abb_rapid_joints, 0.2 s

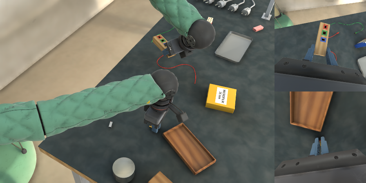R joints 84 -1 -89 51 85 -87 -126, 953 172 19, -3 0 -100, -4 -100 0, 7. L joints 105 34 -124 64 105 -112 -11, 886 439 128, -53 36 -77, 57 82 0, 36. Torso joints 583. Camera 1134 -367 811, -29 61 -74, 90 44 2
T_ROB_R: MoveAbsJ [83.7,-0.7,-89.4,50.8,85.5,-86.8,-125.9], vmax, fine, tool0;
T_ROB_R: g_MoveTo 7.3;
T_ROB_L: MoveAbsJ [104.7,33.9,-123.9,64.2,104.9,-112.1,-11.5], vmax, fine, tool0;
T_ROB_L: g_MoveTo 35.5;
Set_torso [583.3];

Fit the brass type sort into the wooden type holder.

T_ROB_R: MoveAbsJ [85.8,2.1,-89.3,56.8,86.1,-84.6,-125.0], vmax, fine, tool0;
T_ROB_R: g_MoveTo 0.0;
T_ROB_L: MoveAbsJ [104.5,33.8,-123.0,63.7,112.8,-114.2,-0.9], vmax, fine, tool0;
T_ROB_L: g_MoveTo 0.0;
Set_torso [582.4];
